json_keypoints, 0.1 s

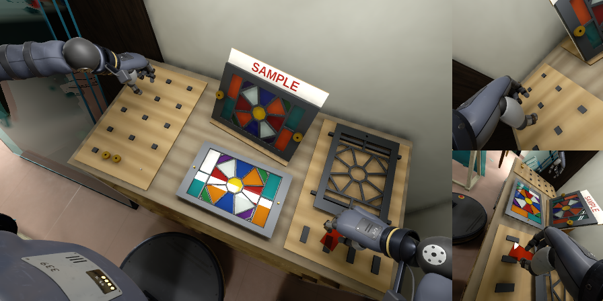R 460 -376 73, -1 -1 -100, 17 99 -1, 8, tips 16 32 124, 16 65 125, 7 45 63, -10 42 56, -22 42 51. L 550 304 113, 0 0 -100, -100 3 0, 25, tips 15 -19 124, 15 -75 126, 6 -43 74, -10 -40 66, -21 -39 59. Base. Camera 270 -194 708, 34 25 -91, 54 -84 -3
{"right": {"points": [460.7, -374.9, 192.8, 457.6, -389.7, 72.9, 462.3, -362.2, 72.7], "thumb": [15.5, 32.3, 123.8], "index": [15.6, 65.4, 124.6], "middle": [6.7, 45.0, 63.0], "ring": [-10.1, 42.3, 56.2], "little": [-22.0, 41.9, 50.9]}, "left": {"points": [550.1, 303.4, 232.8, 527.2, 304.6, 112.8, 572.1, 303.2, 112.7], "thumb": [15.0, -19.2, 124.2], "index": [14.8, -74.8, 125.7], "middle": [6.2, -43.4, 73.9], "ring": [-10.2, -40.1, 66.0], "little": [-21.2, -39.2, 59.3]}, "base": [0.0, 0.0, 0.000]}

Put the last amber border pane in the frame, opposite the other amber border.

{"right": {"points": [463.6, -307.0, 193.5, 461.3, -317.0, 73.5, 463.7, -297.1, 73.5], "thumb": [16.4, 40.8, 121.5], "index": [16.6, 57.1, 122.5], "middle": [6.7, 45.1, 63.0], "ring": [-10.6, 41.8, 56.9], "little": [-21.6, 41.9, 50.8]}, "left": {"points": [550.1, 303.6, 232.9, 527.2, 304.7, 113.0, 572.1, 303.2, 112.8], "thumb": [15.1, -19.2, 124.2], "index": [14.7, -74.8, 125.7], "middle": [6.2, -43.5, 74.2], "ring": [-10.3, -40.7, 66.4], "little": [-21.6, -39.0, 59.3]}}
